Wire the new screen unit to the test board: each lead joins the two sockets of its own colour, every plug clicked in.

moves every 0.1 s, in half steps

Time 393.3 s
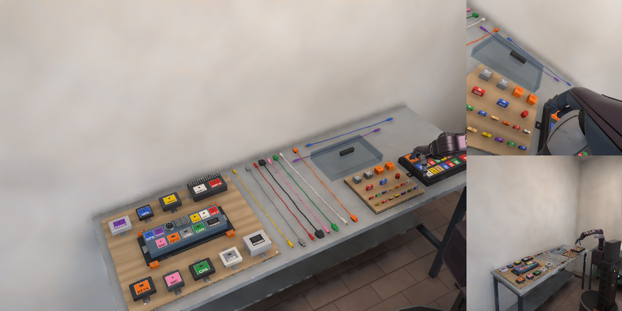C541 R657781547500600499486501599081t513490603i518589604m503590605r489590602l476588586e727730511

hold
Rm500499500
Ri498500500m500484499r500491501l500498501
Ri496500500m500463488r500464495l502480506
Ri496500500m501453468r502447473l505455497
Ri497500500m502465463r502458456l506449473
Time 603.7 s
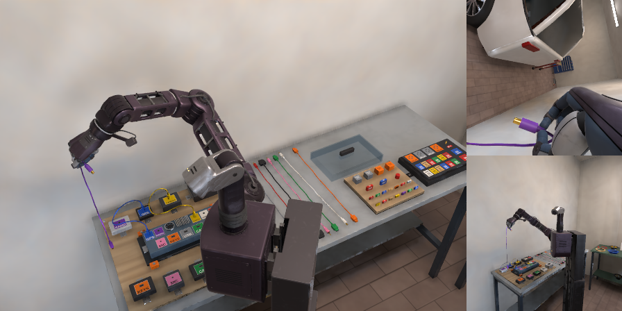C541 R383697475458586527436493424000t514530591i516544592m506538552r492536547l481535542e461685521

R505564491
R508564488e506518513
R507564490
R504562493
R500564500
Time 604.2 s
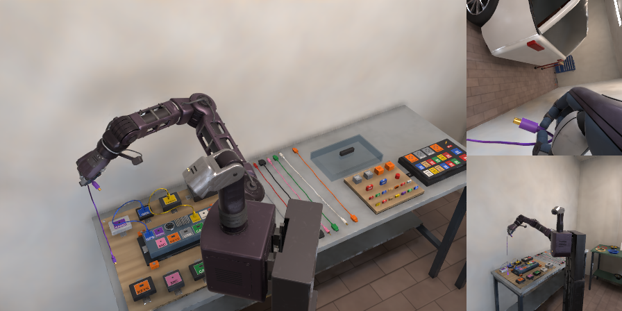C541 R384713473458587528435493424000t514530591i516544592m506538552r492536547l481535542e462690524

R496562507
R491556522
R487548540
R483538553501500503500
R480532561
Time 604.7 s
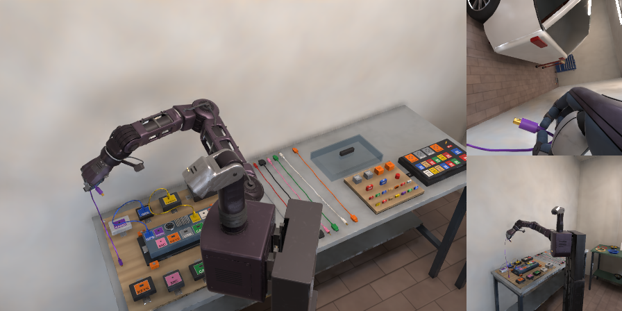C541 R382724480458586528435493424000t514530591i516544592m506538552r492536547l481535542e464698528

R481536565506498508500
R480540567508496515500e532530519
R482544568511496518500
R482544570511496518500
R478542575513498519500
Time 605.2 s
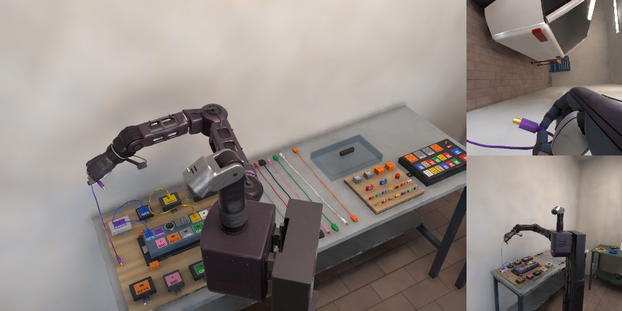C541 R377733498448579532438491422000t514530591i516544592m506538552r492536547l481535542e471706532

R476538581511498518500
R474538586511496518500
R474538586511496518500
R476548582511498518500
R478560575511498518500
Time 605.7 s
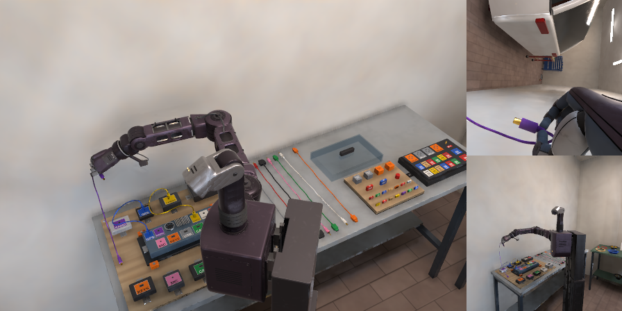C541 R370744520435566537442489419000t514530591i516544592m506538552r492536547l481535542e475714534

R482578563511496518500
R486590550511496518500
R491604535511496518500
R494610519513498519500
R501612503513498519500
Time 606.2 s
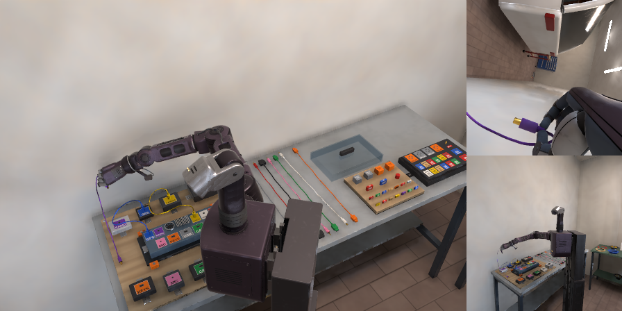C541 R367767530425552540447487416000t514530591i516544592m506538552r492536547l481535542e475729533

R506608487513496517500e514614475
R509614484512496514500e515628461
R507618483508498513500e512636443
R507610490505500510500
R506592496
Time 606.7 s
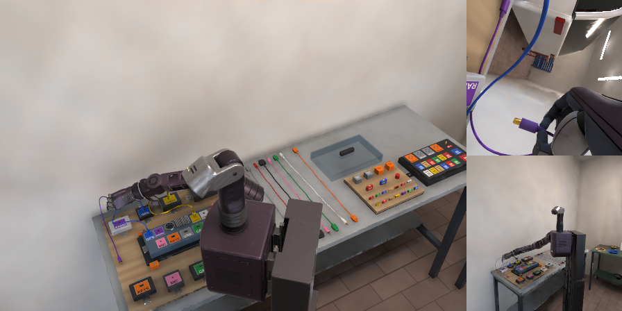C541 R368791528419541541450487414000t514530591i516544592m506538552r492536547l481535542e478759523

R503558499
R501526498
hold
hold
R500520500
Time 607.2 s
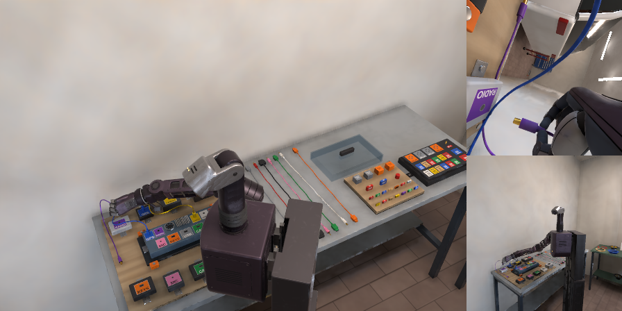C541 R368799528418540542450487414000t514530591i516544592m506538552r492536547l481535542e477766518

R498540499497500501500
R499552497
R499546497495500503500
R501532498
hold
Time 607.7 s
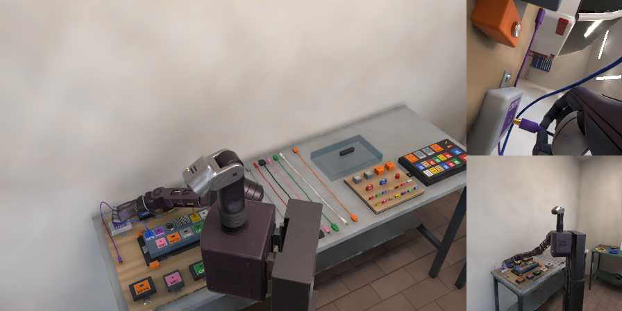C541 R368809528418540540450484415000t514530591i516544592m506538552r492536547l481535542e474773510

hold
hold
R501504498
R501510498
R503514499
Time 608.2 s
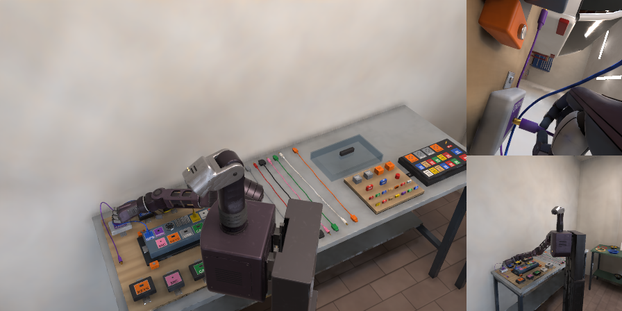C541 R368810528418540540450484415000t514530591i516544592m506538552r492536547l481535542e474773509

R503514497e496512486
R501512496
Rt502508496i501493495
Rt503509496i502491495
Rt503510495i502490494
Rt503511494i502489493
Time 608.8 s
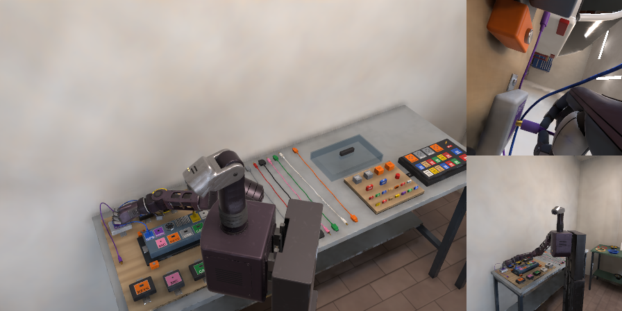C541 R368811528418540540450484415000t512531590i516544592m506538552r492536547l481535542e473775508

R500510500t504513493i503488492
R501514503497500503500
R501520503494500504500
R500524500
R500524500
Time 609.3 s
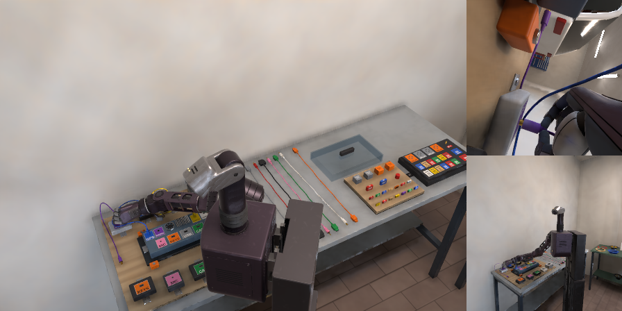C541 R368812528417539539451481415000t511531590i516544592m506538552r492536547l481535542e471776505

R501522498
hold
R502520501
hold
hold
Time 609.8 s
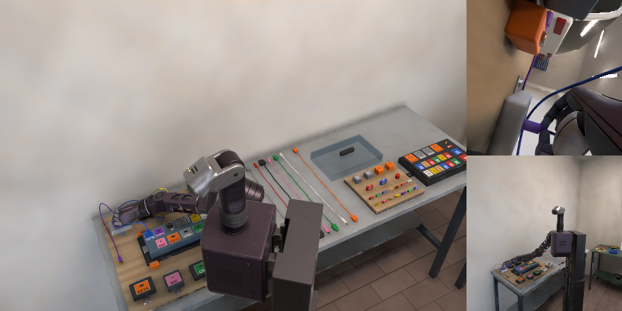C541 R368813528417539539451481415000t511532590i516544592m506538552r492536547l481535542e471776505

R501508498
R499502497t504508496i501492495m500499503r500499501l500500501
R499500497t504501499i500501499r500499503l500499502
Rt502496500i498507500m500500507r500498507l501498506
Rt501495501i496508500m500501506r500499505l501498504
